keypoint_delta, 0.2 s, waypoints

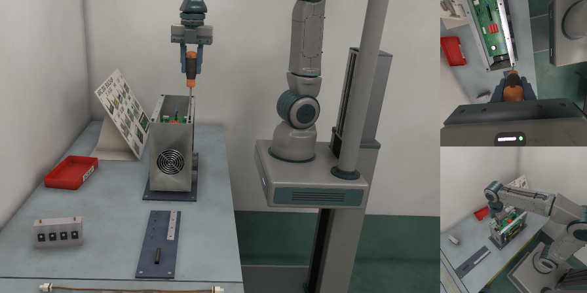R -70 228 1138, 0 100 0, 100 0 -8, 31. Base. Camera 639, 2 38 93, 100 -6 0

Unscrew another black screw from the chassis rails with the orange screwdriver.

R500504500510500499490500501 B500500500
